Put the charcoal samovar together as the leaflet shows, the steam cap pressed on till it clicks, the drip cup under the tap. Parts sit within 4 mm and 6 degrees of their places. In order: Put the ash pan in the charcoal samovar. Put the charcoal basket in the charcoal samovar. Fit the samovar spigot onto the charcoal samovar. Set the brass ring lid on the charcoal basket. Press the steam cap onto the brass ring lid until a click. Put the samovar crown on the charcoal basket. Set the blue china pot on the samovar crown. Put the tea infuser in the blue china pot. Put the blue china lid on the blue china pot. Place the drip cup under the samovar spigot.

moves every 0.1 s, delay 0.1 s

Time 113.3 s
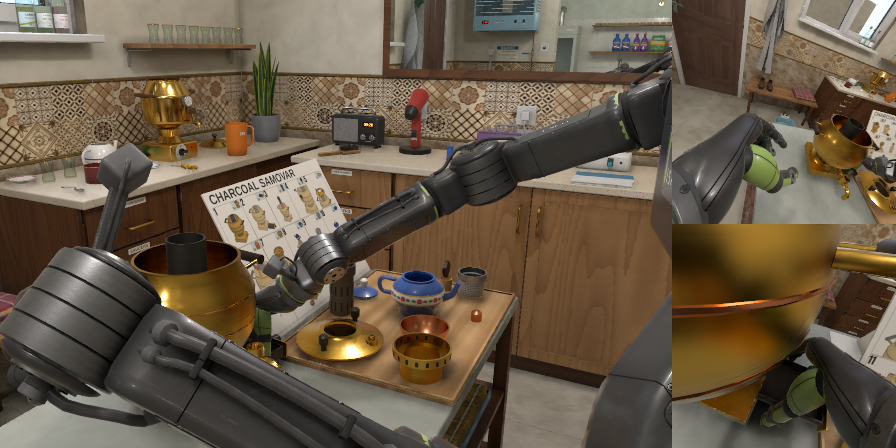C517 R461622467478592468416498553092t516493625i524600626m506601625r490541564l479539558e562549487 L451560370519557580597500477020t515478624i515429625m506457574r490460566l479461559e534566315

R518480511501503498500l500500501
R535488517502508496500r500499501
R547498520503512496500r500499501
R550504521503513496500
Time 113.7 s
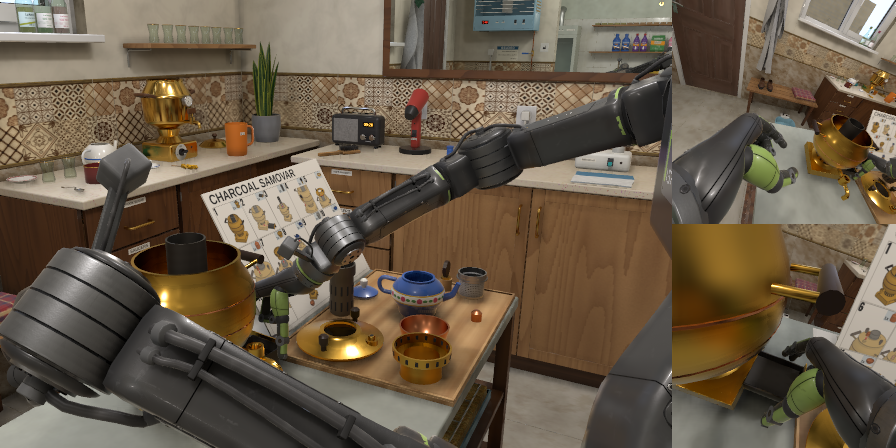C517 R474617474478594473422499562092t516493625i524600626m506601625r490540566l479539559e570545501 L451560370519557580597500477020t515478624i515429625m506457574r490460566l479461559e534566315

R539513515502510496500
R520526506501505497500e505508500
R503526494m499499500
R492513485
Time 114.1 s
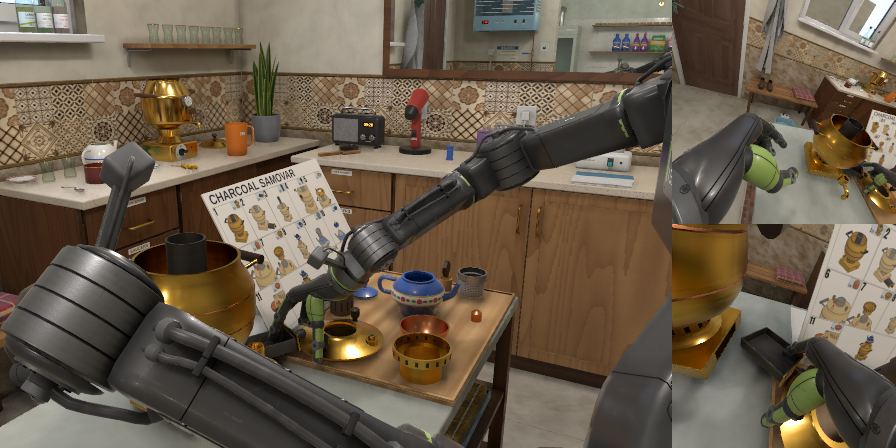C517 R483622477477595478428499569094t516493625i524600626m507603624r490540566l479539559e575548503 L451560370519557580597500477020t515478624i515429625m506457574r490460566l479461559e534566315

R490510479
R488508475498500498500m499493502
R488506476m499491503
R489505476m499489503
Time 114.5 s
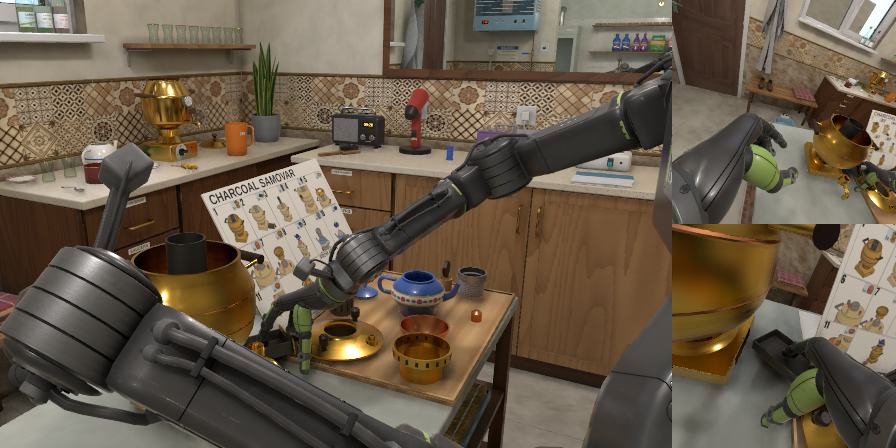C517 R478623470477595479428498570096t516493625i524600626m506607623r490540566l479539559e570549498 L451560370519557580597500477020t515478624i515429625m506457574r490460566l479461559e534566315

R491505479m499488503
R494506485m499489502
R498506491m499490502e493498492
hold
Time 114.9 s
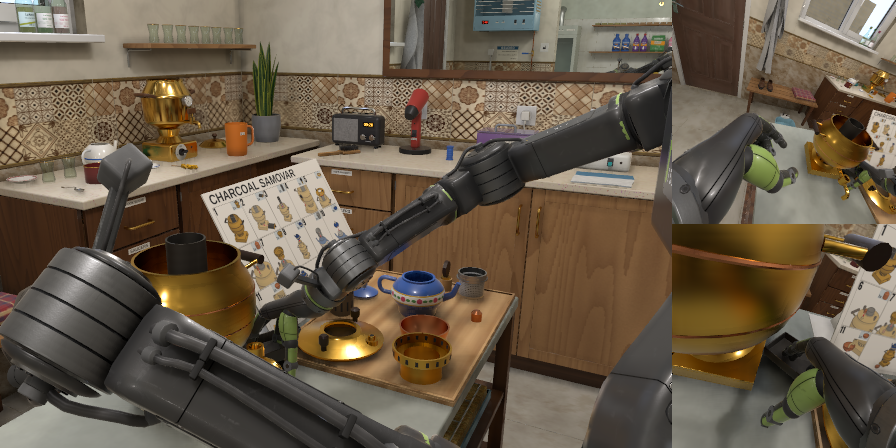C517 R473623463477595479428498570092t516493625i524600626m506600626r490540566l479539559e565550491 L451560370519557580597500477020t515478624i515429625m506457574r490460566l479461559e534566315

Rm500492501
hold
Rm499494501
Rm499494501
Rm499495501
Rm499495500
hold
R503503499
R505497501m498496501
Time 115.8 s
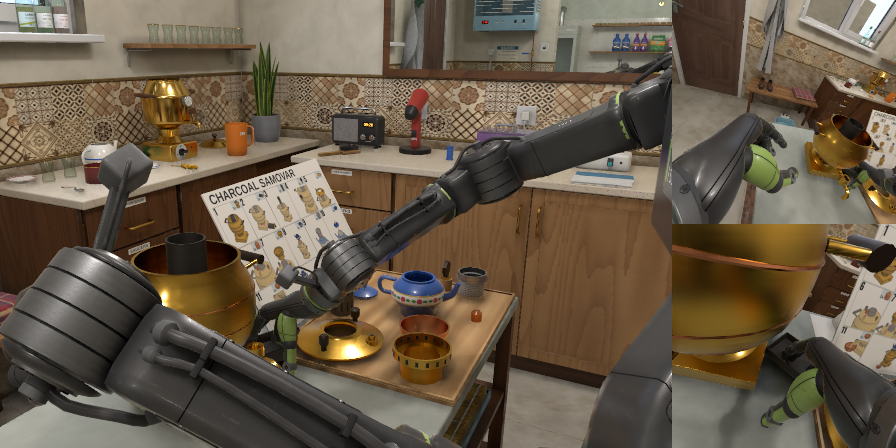C517 R473623463478595479428499569092t516493625i524600626m507599625r490540566l479539559e565550491 L451560370519557580597500477020t515478624i515429625m506457574r490460566l479461559e534566315

R506492504
R504489507m499500500 L502500501
R502489510499503501500m501504500
R499492513497510503500m501505499
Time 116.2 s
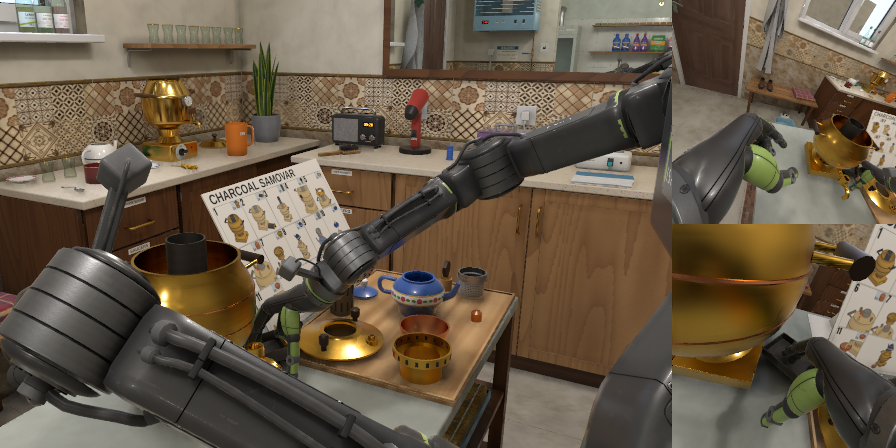C517 R475620464479595478428500569090t516493625i524600626m505596626r490540566l479539559e566548494 L451560370519557580597500477020t515478624i515429625m506457574r490460566l479461559e534566315

R497496516496515505500
R496498517496517506500
R495499518495518505500
R495499518495518505500e497502495
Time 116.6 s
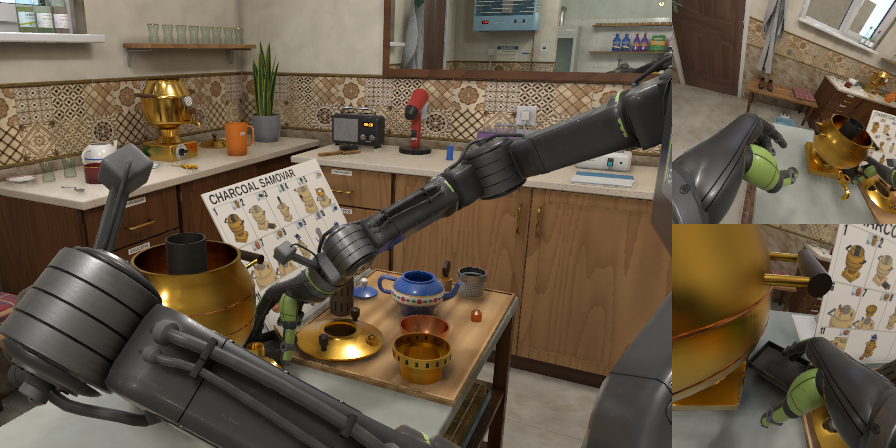C517 R473617471469592478443500582092t516493625i524600626m506600625r490540566l479539559e568549495 L451560370519557580597500477020t515478624i515429625m506457574r490460566l479461559e534566315

R496499514497514505500
R499500507
hold
hold
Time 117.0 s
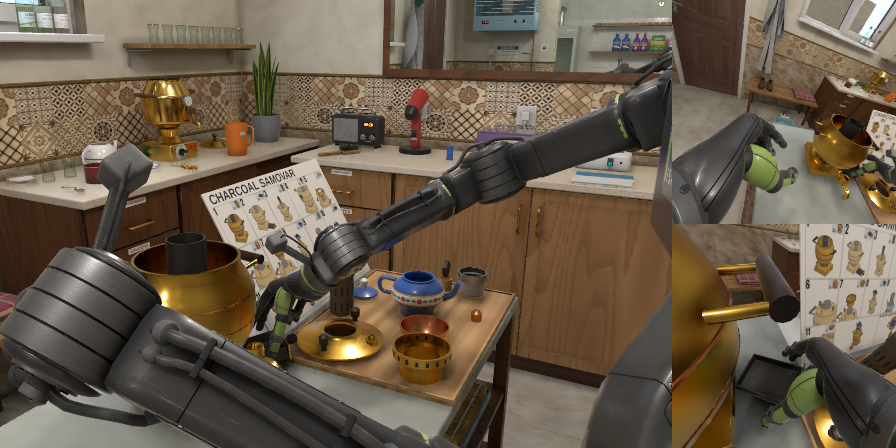C517 R470616476459589480459502591092t516493625i524600626m506600625r490540566l479539559e567550494 L451560370519557580597500477020t515478624i515429625m506457574r490460566l479461559e534566315

hold
hold
R496503501500501500500t500503500i500499500m500498500
R491506502501502500500t500509502i500496501m500495501r500500498l500500499
R492509501501502499500t499503500i500499500m500497500r499500500l501500500
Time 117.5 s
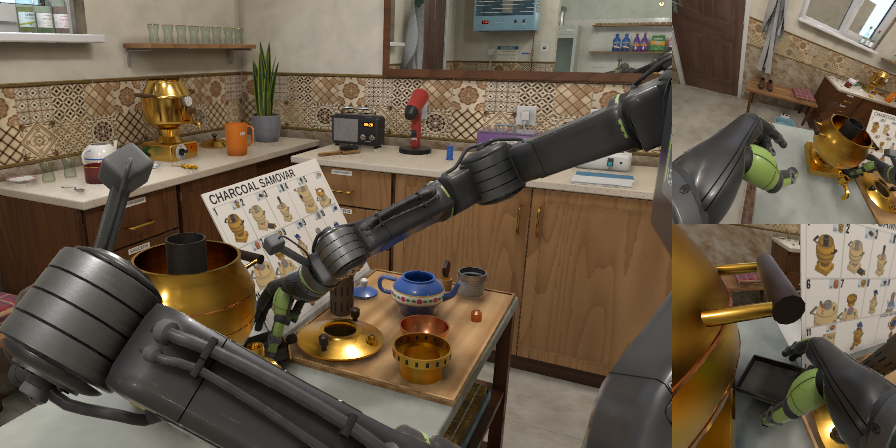C517 R469617476459589481460501592089t516495625i524599626m506599625r490540566l479539559e566551493 L451560370519557580597500477020t515478624i515429625m506457574r490460566l479461559e534566315

R496510502t499498499m500501500r500500501
R499511502i500501499l500500501
R501511502
Rt500499500
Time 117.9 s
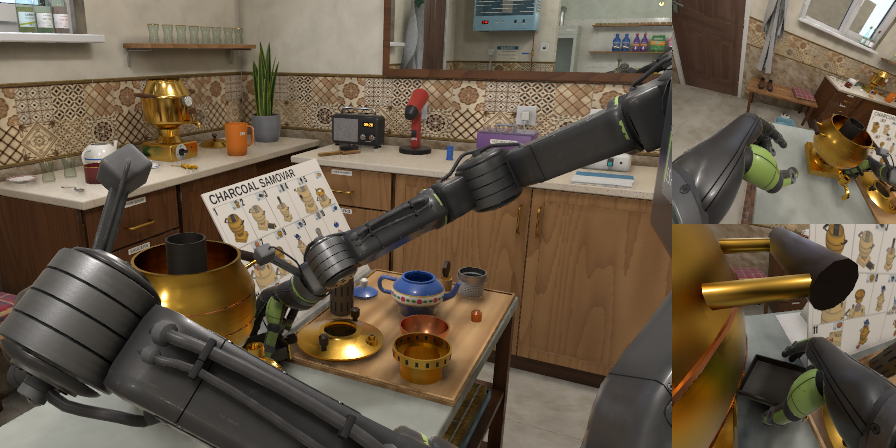C517 R466622477460590482461501592089t515495624i524598625m506599625r490540566l479539560e564553487 L451560370519557580597500477020t515478624i515429625m506457574r490460566l479461559e534566315

hold
hold
Rt500506500i500494500m500494500
Rt500512500i500488500m500488500
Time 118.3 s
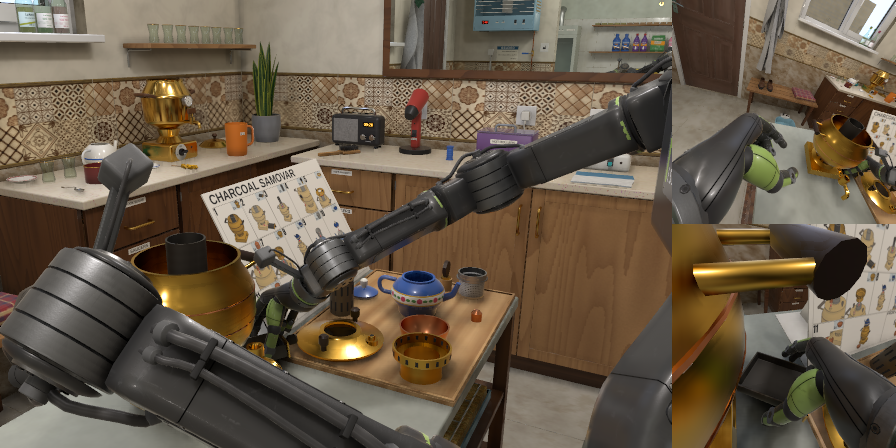C517 R466622477460590483461501592086t515496625i524597625m506598625r490540566l478539560e564553487 L451560370519557580597500477020t515478624i515429625m506457574r490460566l479461559e534566315

Rt500511500i500488500m500488500
R502503500500500501500t500511500i499500500m500488500
Rt500502500i500499500m500499500
Rt501510500i500494500m500496499r500500498l501500498
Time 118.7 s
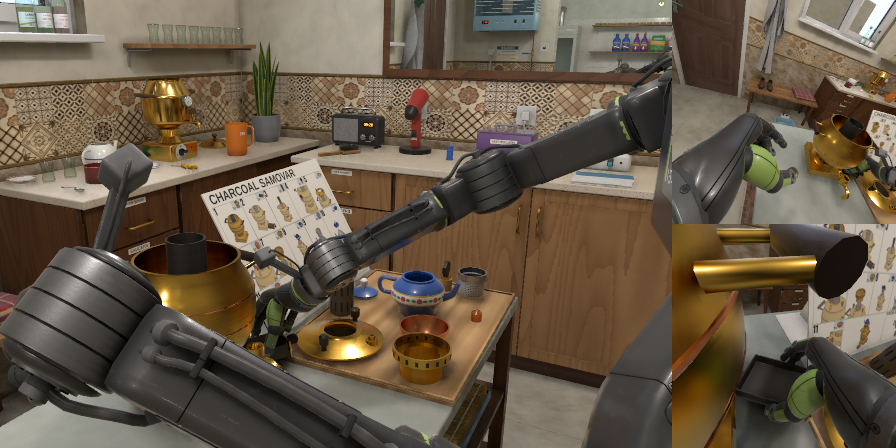C517 R466622477460590483461500592070t515505624i523590625m506589626r490540566l478539560e564553487 L451560370519557580597500477020t515478624i515429625m506457574r490460566l479461559e534566315

Rt501519499i500489500m500492498r500500497
Rt501521499m500490498l501500497
Rt501523498i499488500m500488499r500500497
Rr500500497l501500497
Ri499488500r500500497
Rr500500497l500500498
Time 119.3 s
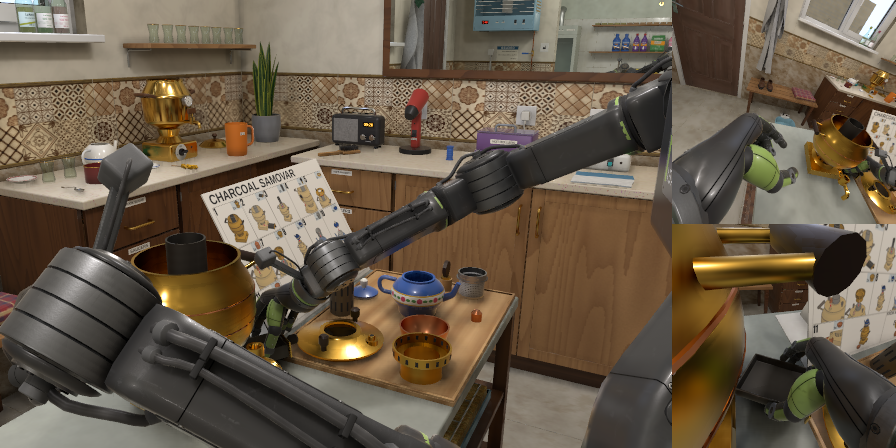C517 R466622477459590483461500592067t515506624i524588625m506588625r490540561l479539555e564553487 L451560370519557580597500477020t515478624i515429625m506457574r490460566l479461559e534566315

Rr500500497l500500498
R502502500
R502496502r500501497l500501498
R503490503499499500500
R502489504499494501500
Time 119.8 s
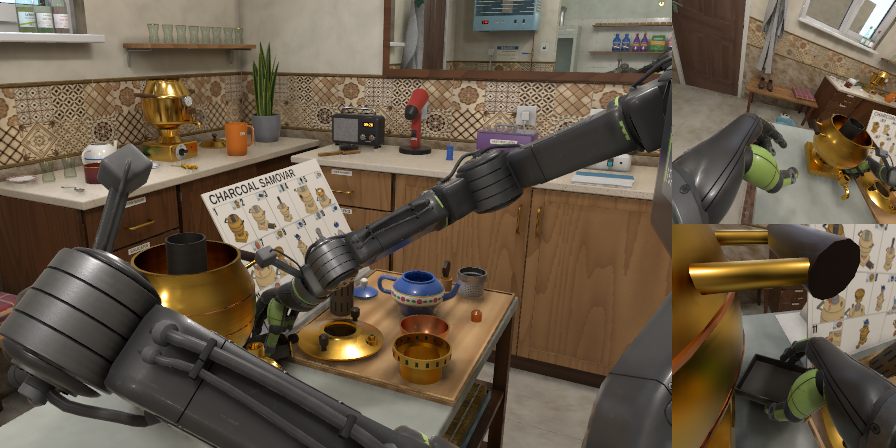C517 R467621477460590483461500592067t515506624i524588625m506588625r490540558l479540553e564553488 L451560370519557580597500477020t515478624i515429625m506457574r490460566l479461559e534566315

R502494503499488502500r500501499l500501499
R502497503499484502500e508492517
R502498502498483502500
R501499502498483502500r499501499l500501499
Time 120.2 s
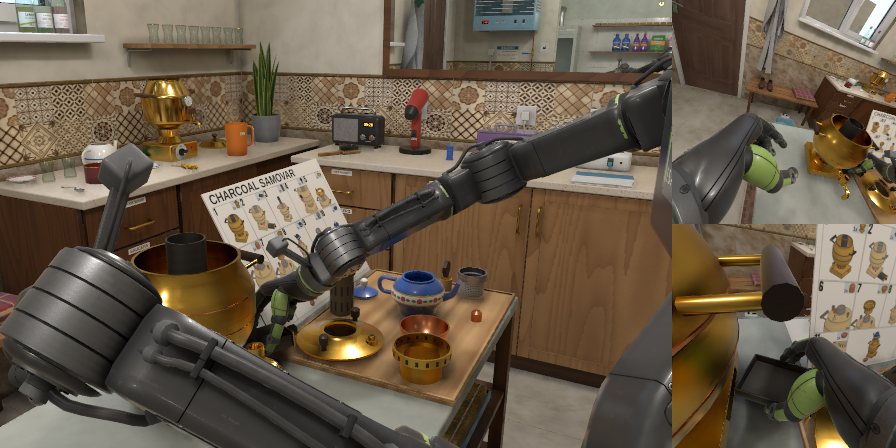C517 R467618478462589473442501582067t515506624i524588625m506588625r490541557l478541551e568550496 L451560370519557580597500477020t515478624i515429625m506457574r490460566l479461559e534566315

R501500501498483502500
R501500502499483502500
R501500501499483502500
R501501501499485502500
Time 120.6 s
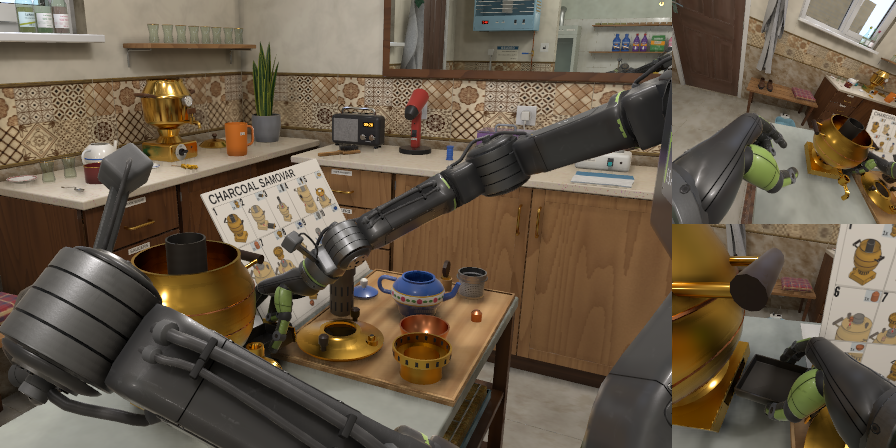C517 R468618478469587462423500564067t515506624i524588625m506588625r489542556l478542551e571548500 L451560370519557580597500477020t515478624i515429625m506457574r490460566l479461559e534566315

R501502501499488501500e495489501
R501501501499494501500
hold
hold
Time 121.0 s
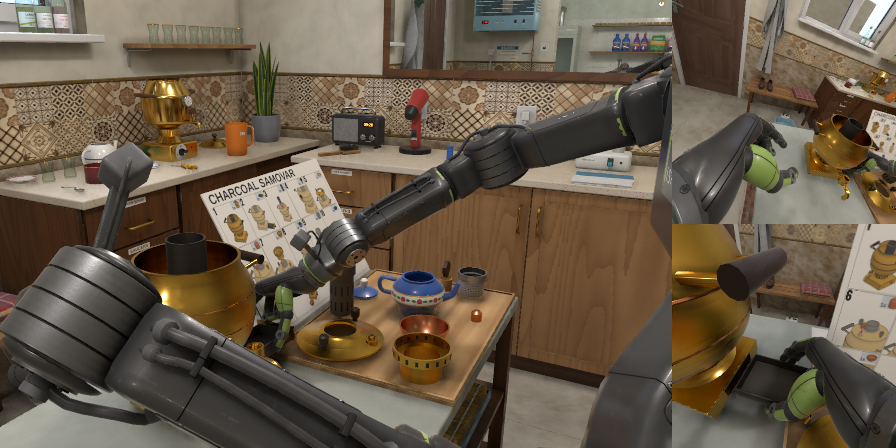C517 R468619478472586458417500556067t515506624i524588625m506588625r489542556l478542551e570545500 L451560370519557580597500477020t515478624i515429625m506457574r490460566l479461559e534566315

hold
hold
R502503497503501501500
R502505494505501503500
R501506493506501505500
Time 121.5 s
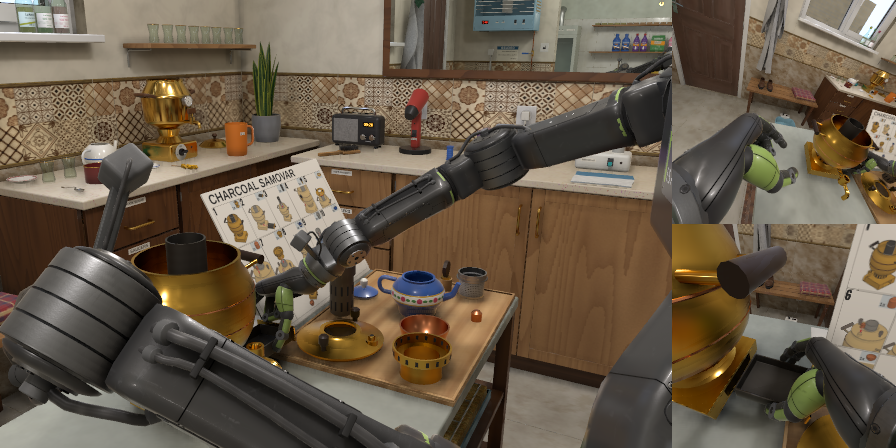C517 R468619478471587460417499556067t515506624i524588625m506588625r489542556l478542551e570546500 L451560370519557580597500477020t515478624i515429625m506457574r490460566l479461559e534566315

R501504494506502505500
R501502496504501503500
hold
hold
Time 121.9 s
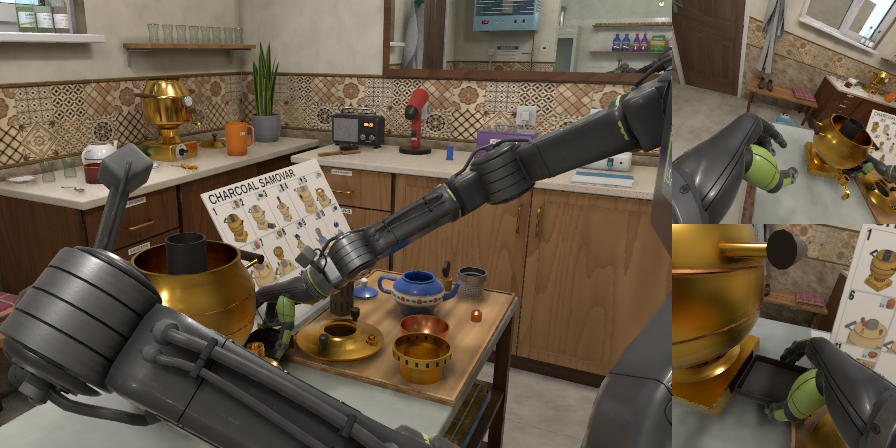C517 R467621476465588467418489557067t515506624i524588625m506588625r489542556l478542551e572552498 L451560370519557580597500477020t515478624i515429625m506457574r490460566l479461559e534566315

hold
hold
R500500499
R498500497499500501500
R497501495
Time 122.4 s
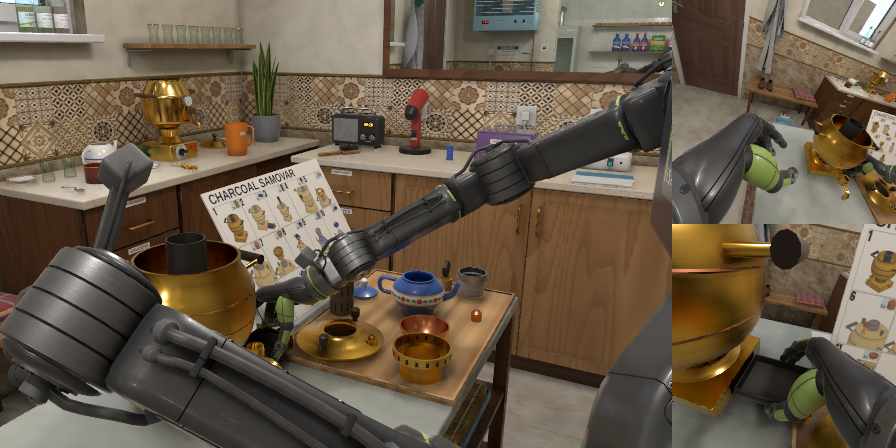C517 R467621475465587466418489557067t515506624i524588625m506588625r489542556l478542551e572552498 L451560370519557580597500477020t515478624i515429625m506457574r490460566l479461559e534566315

R497502494498500501500
R496502492498500502500
R496502491497500502500
R498502494
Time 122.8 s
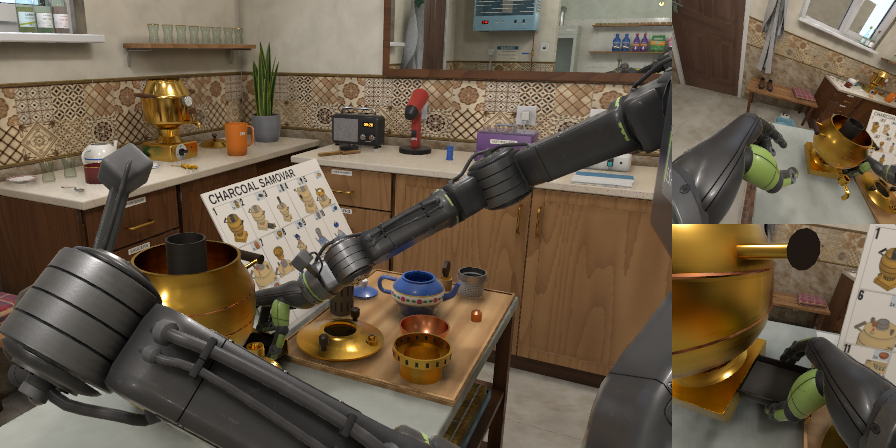C517 R465621472463586464419489557067t515506624i524588625m506588625r489542556l478542551e571553496 L451560370519557580597500477020t515478624i515429625m506457574r490460566l479461559e534566315

hold
hold
hold
R501500500
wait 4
R501499500
hold
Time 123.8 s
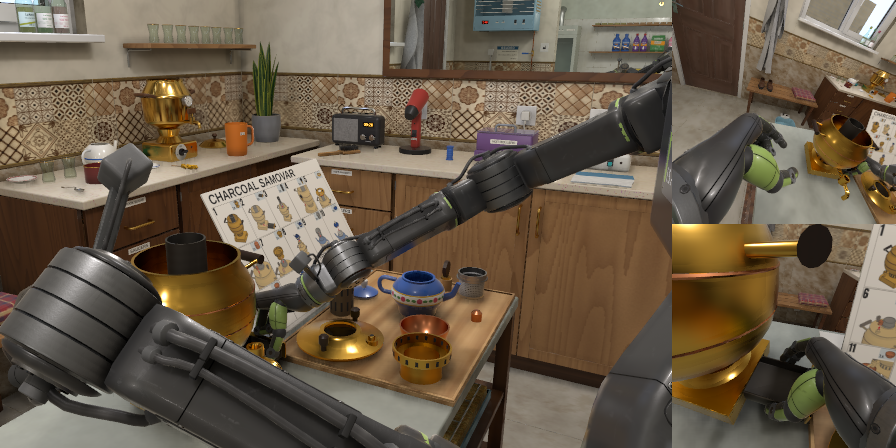C517 R464621471463585463419490557067t515506624i524588625m506588625r489542556l478542551e570554494 L451560370519557580597500477020t515478624i515429625m506457574r490460566l479461559e534566315

hold
hold
R498501496500500501500
R495501492
R494501489
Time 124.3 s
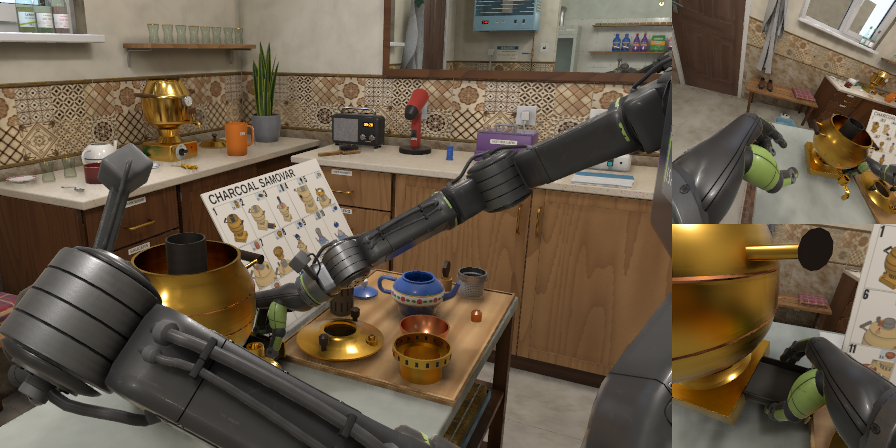C517 R463621471462585463419489557067t515506624i524588625m506588625r489542556l478542551e570554494 L451560370519557580597500477020t515478624i515429625m506457574r490460566l479461559e534566315

R495500491
R498500494
hold
hold
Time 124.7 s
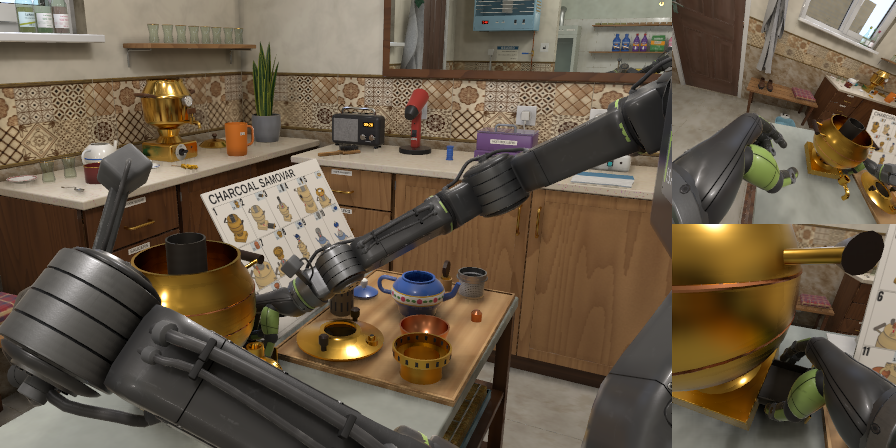C517 R461621466462585463419489557067t515506624i524588625m506588625r489542556l478542551e568555490 L451560370519557580597500477020t515478624i515429625m506457574r490460566l479461559e534566315

hold
hold
R501501500t500517499i499491500m500491499r500501500
Rt500506500i500497500m500497500
Rt500499500i500501500m500501500r500499500
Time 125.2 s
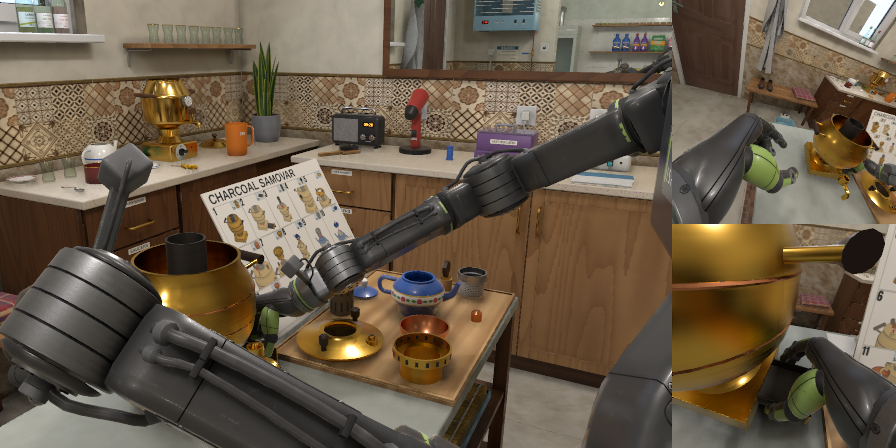C517 R461622467462585463419489557067t515506624i524588625m506588625r490543556l478542551e568555490 L451560370519557580597500477020t515478624i515429625m506457574r490460566l479461559e534566315

Rt500497500i500503500m500503500r500499500
Rt500496500i500505500m500505500
Rt500488500i500511500m500513500r500499504l501498504
Rt500490500m500510500l500499503
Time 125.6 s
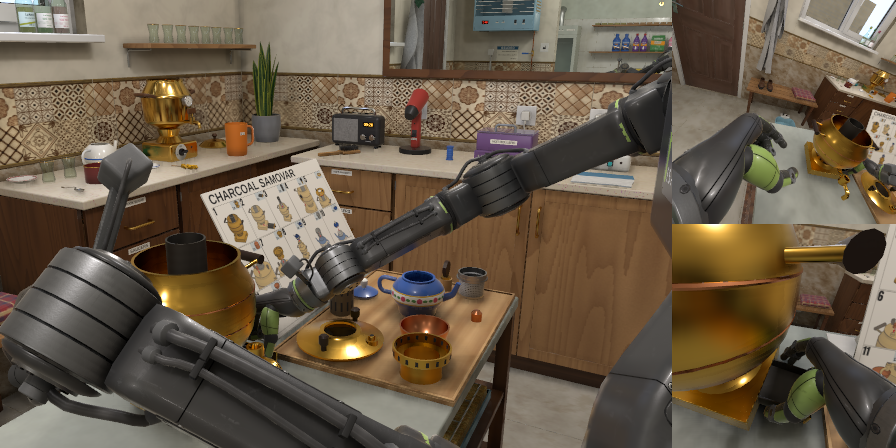C517 R461621466462585463419489557082t515499625i524595626m506595626r490541557l478541552e568555490 L451560370519557580597500477020t515478624i515429625m506457574r490460566l479461559e534566315

Rt500495500m500505500r500499507l501498506
Rl500499503
Rr500500504l500500503
R502498501l500500502
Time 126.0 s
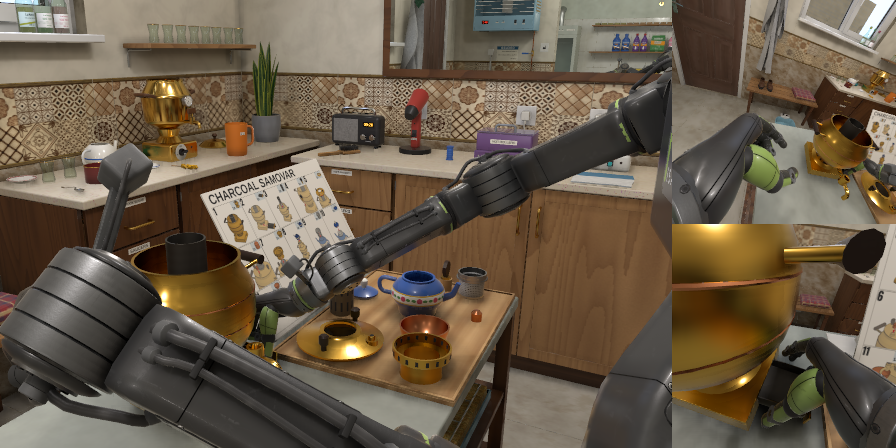C517 R461621467462585463419489557092t515493625i524600625m506600626r490540564l478539557e568555490 L451560370519557580597500477020t515478624i515429625m506457574r490460566l479461559e534566315

R504488503r500500502e501490510
R507479506500501500500e504485518
R516482509501506497500l501500501e507487520
R525492510502511492500l501500501
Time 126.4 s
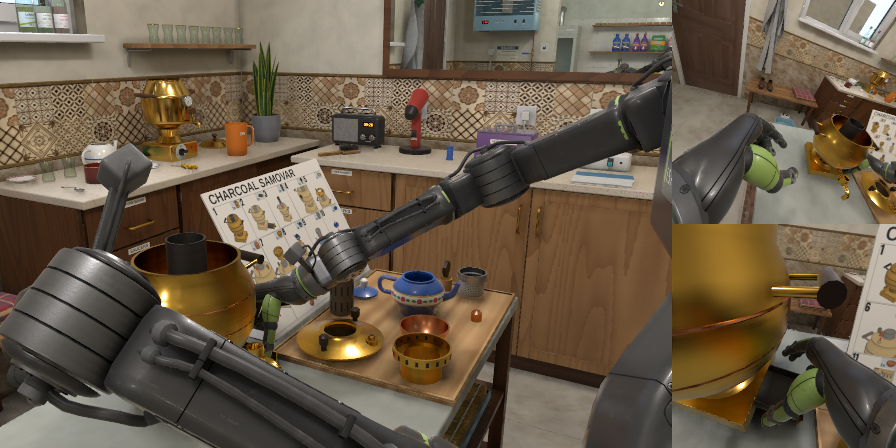C517 R463616468462585464420489559092t515494625i524600625m506600626r490540566l478539558e569552494 L451560370519557580597500477020t515478624i515429625m506457574r490460566l479461559e534566315

R529498511503513490500
R531502512503514490500
R532505512503514489500
R530508511503513489500
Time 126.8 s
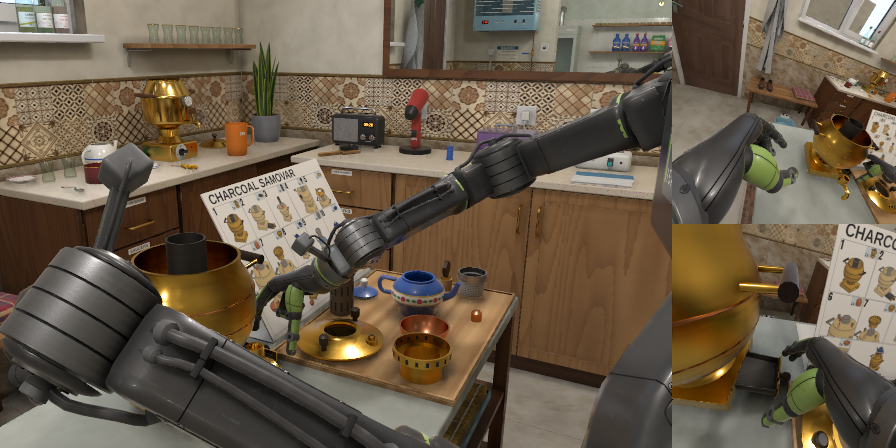C517 R475615474468591475432496573092t515494625i524600625m506600626r490540566l479539559e573550501 L451560370519557580597500477020t515478624i515429625m506457574r490460566l479461559e534566315

R522516508503510492500
R512523503502505496500
R502521495501502498500e493506489
R494514488
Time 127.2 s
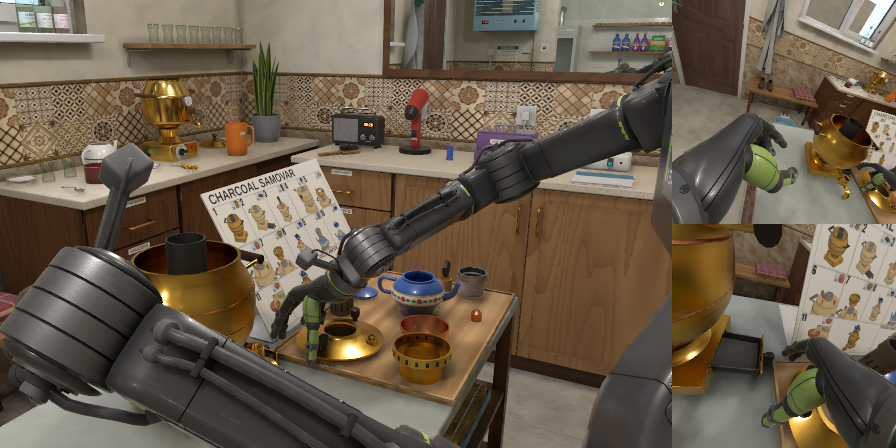C517 R482622476474595482441499581092t515494625i524600625m506601625r490540566l479539559e574552500 L451560370519557580597500477020t515478624i515429625m506457574r490460566l479461559e534566315

R490508482
R488505479m500498500
R487502477
R486501474i502495501m500497500
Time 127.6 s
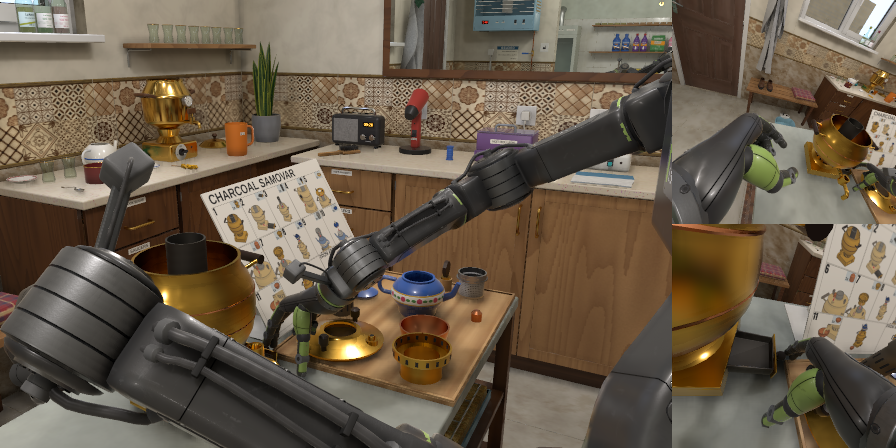C517 R479623471474595484443498582096t515494625i520606623m506602625r490540566l479539559e570554495 L451560371519557580597500477020t515478624i515429625m506457574r490460566l479461559e534566315

R486502474i503491503
R488500479i501493502
R492500480498498500500i501492503m503497501
R495501485i500491503e492497491
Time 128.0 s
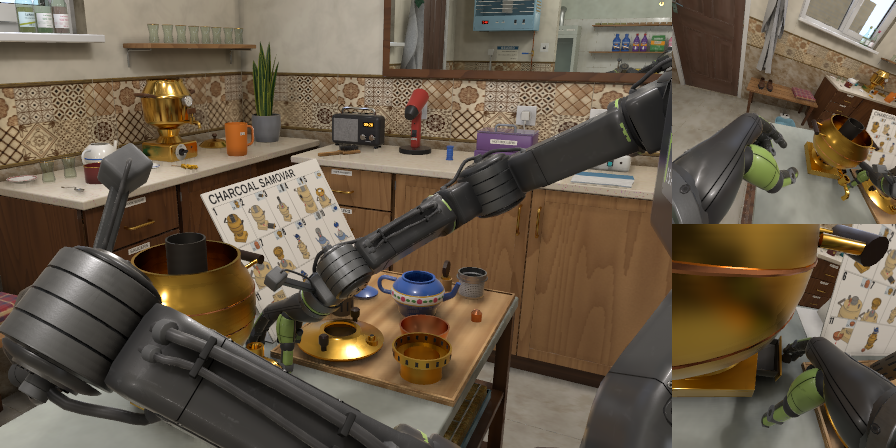C517 R473623463474595484442498582095t515494625i525605624m504602625r490540566l479539559e565554487 L451560371519557580597500477020t515478624i515429625m506457574r490460566l479461559e534566315

Ri499489503m503495501
Ri499488503
Ri498487503
R502503494i498487503m502495501
Ri497486502m502495501
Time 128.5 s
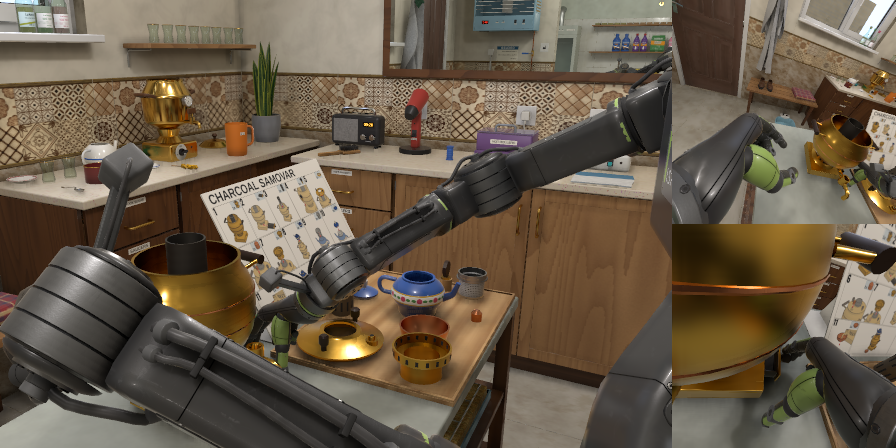C517 R472622462474595483442498582094t515494625i526604625m506601625r490540566l479539559e563554485 L451560371519557580597500477020t515478624i515429625m506457574r490460566l479461559e534566315

Ri497486502
Ri496485502m503495501
hold
R502503493498499500500i496485503
R502501496495500501500i496484503
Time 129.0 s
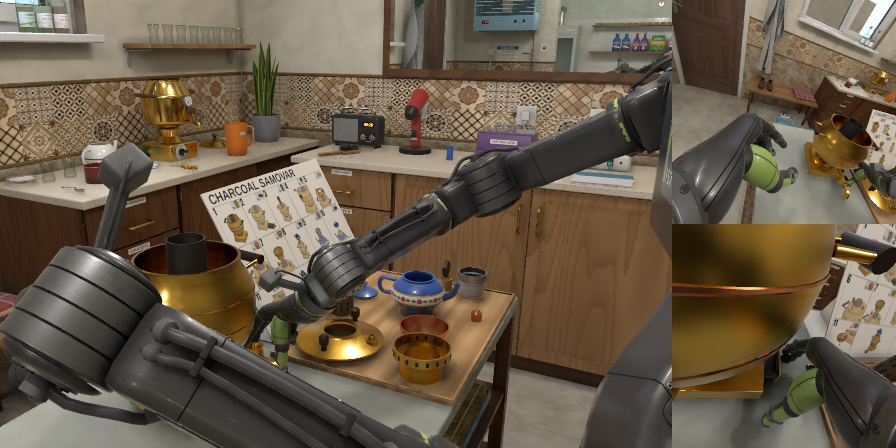C517 R471623462474595483443498582093t515494625i525603624m506600626r490540566l479539559e563554485 L451560371519557580597500477020t515478624i515429625m506457574r490460566l479461559e534566315

R501499499492501503500m503495500
R501498501491502504500i496484503
R501497501491502505500i496486502
R499497497494501503500i496487502m503499500
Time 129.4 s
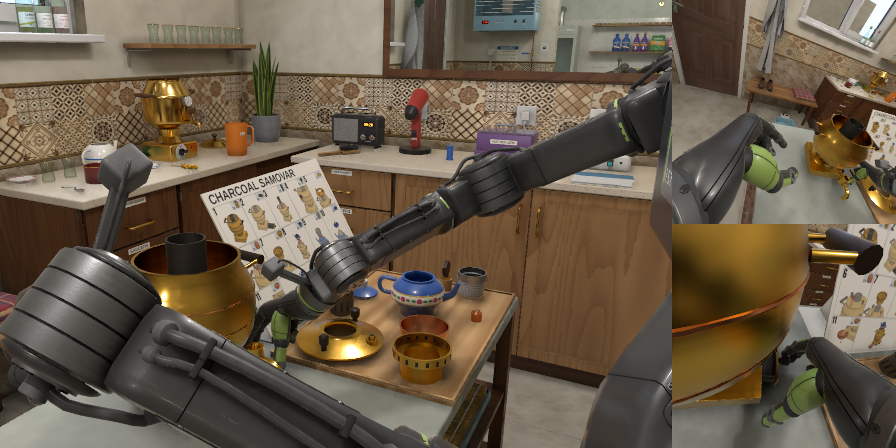C517 R471621463469592476445504583089t515494625i525598626m506597626r490540566l479539559e565554488 L451560370519557580597500477020t515478624i515429625m506457574r490460566l479461559e534566315

R496499491496500502500i496489501m502500500
R495500487i497491501m502501500
R495501486i497493501m502502500
R496501487i497493501m501502500
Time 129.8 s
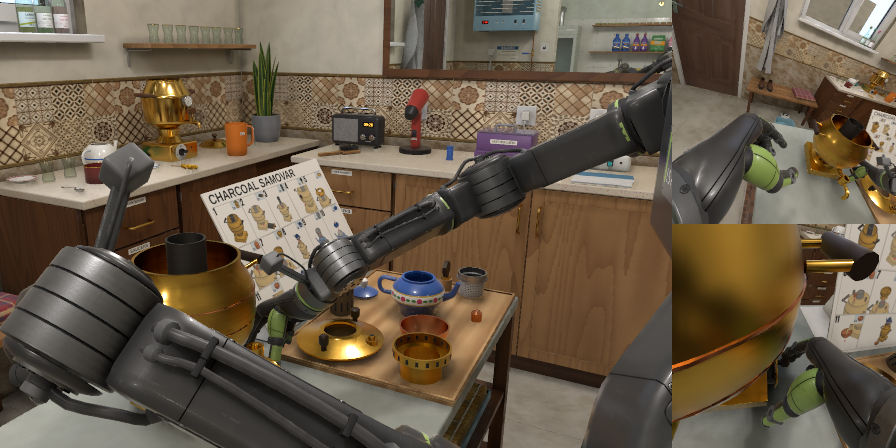C517 R468620460466590472446506584089t515494625i523596626m507599625r490540566l479539559e565555486 L451560370519557580597500477020t515478624i515429625m506457574r490460566l479461559e534566315

R497502489i498494501
R499502492i498494501
R501502494i499495501
Ri500495501m500498500
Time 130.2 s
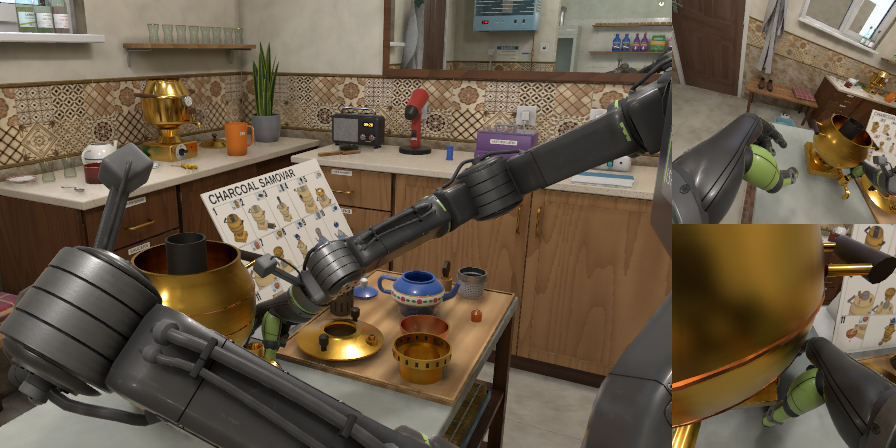C517 R467620458466590472446505584091t515494625i521598626m507602625r490540566l479539559e563555484 L451560370519557580597500477020t515478624i515429625m506457574r490460566l479461559e534566315

hold
Ri500495501
Ri500496501m500497501
hold
Ri501496501m499496501
Ri501497500m499496500
R502501499t500503500i501500500m499499500
R504497507i500502500m499500500
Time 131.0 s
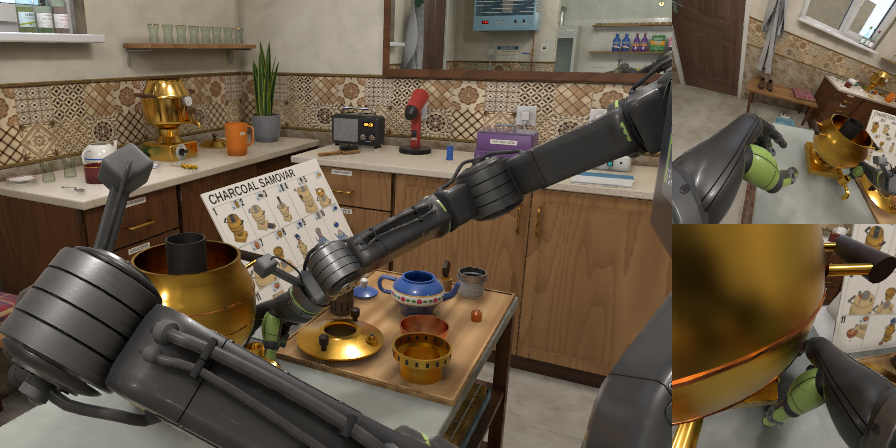C517 R467620458466590472446505584091t515494625i524598626m507602625r490540566l479539559e563555484 L451560370519557580597500477020t515478624i515429625m506457574r490460566l479461559e534566315

R507493517t500501500i500501500m500499500e505492516
R510487529t500503501i500496500m500496500r500500499
R513482535499501502500t500506501i500494500m500494500r500500497l500500498
R518477538499502504500t500501499i500498499m500496500r500500501l500500501
